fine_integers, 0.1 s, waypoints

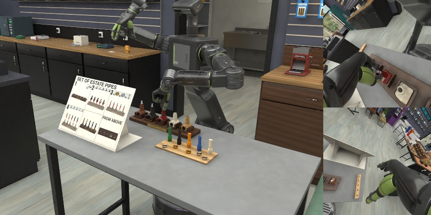R 408 -123 448, 0 0 -100, 100 0 0, 96, tips 15 -12 123, 21 106 124, 4 106 125, -13 107 122, -28 104 102. L 346 179 110, -1 -4 -100, 19 98 -4, 6, tips 15 -32 125, 16 -62 126, 7 -43 74, -10 -41 65, -21 -39 59. Base. Camera 1185 1418 642, -52 -78 -34, -83 55 1
40839,-12297,44779,-22211,-22209,39,9600,1494,-1196,12309,2112,10565,12424,394,10625,12531,-1255,10668,12163,-2816,10436,10223,34631,17862,10970,-2925,-31234,702,570,1495,-3184,12474,1567,-6200,12554,655,-4309,7380,-956,-4064,6540,-2150,-3934,5899,0,0,0

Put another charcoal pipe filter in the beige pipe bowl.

40797,-12268,44793,-22212,-22211,21,9600,1493,-1193,12310,2112,10562,12425,393,10622,12532,-1256,10666,12164,-2816,10434,10224,34686,17852,12461,-2913,-31213,805,963,1495,-2885,12474,1467,-6405,12555,652,-4308,7418,-956,-4065,6553,-2112,-3923,5836,-30,4,1
